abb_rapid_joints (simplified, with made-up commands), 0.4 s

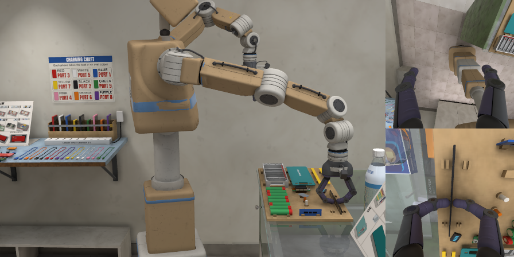R joints 81 24 -128 30 -58 30 -59, 491 -434 10, 0 0 -100, -97 24 0, 5, tips 0 -8 129, 0 14 130. L joints 132 21 -126 102 -64 34 -104, 396 218 267, 0 0 -100, 0 -100 0, 126, tips 0 75 146, 0 -74 147. Torso joints 730. Base. Camera -163 -1765 580, 15 97 -22, 99 -16 -3
T_ROB_R: MoveAbsJ [81.1,23.9,-127.7,29.7,-58.4,29.8,-58.6], v10, fine, tool0;
T_ROB_R: g_MoveTo 5.0;
T_ROB_R: Set_thumb [0.0,-8.1,129.3];
T_ROB_R: Set_index [0.0,13.5,129.8];
T_ROB_L: MoveAbsJ [132.2,21.2,-125.9,101.9,-64.0,34.1,-103.9], v10, fine, tool0;
T_ROB_L: g_MoveTo 126.1;
T_ROB_L: Set_thumb [0.0,74.6,146.0];
T_ROB_L: Set_index [0.0,-74.1,146.5];
Set_torso [729.6];
Set_base [0.0,0.0,0.0];

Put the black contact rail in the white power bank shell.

T_ROB_R: MoveAbsJ [82.8,27.0,-123.9,35.7,-60.4,24.9,-58.5], v60, fine, tool0;
T_ROB_R: g_MoveTo 8.2;
T_ROB_R: Set_thumb [0.0,-12.0,130.3];
T_ROB_R: Set_index [0.0,12.3,130.8];
Set_base [0.3,0.1,0.0];
